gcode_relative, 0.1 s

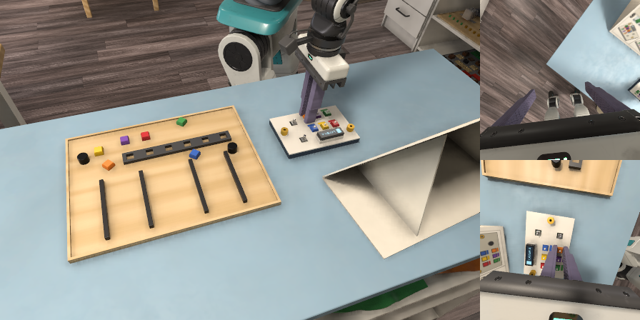R 252 -432 32, 0 0 -100, -68 73 0, 15. L 441 0 234, 0 0 -100, 0 -100 0, 128. Base. Camera 342 -1037 552, -25 60 -76, 91 41 3

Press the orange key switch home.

T1 G91 G1 X0.0 Y0.0 Z0.0 A0.0 B0.0 C0.0 S7.6
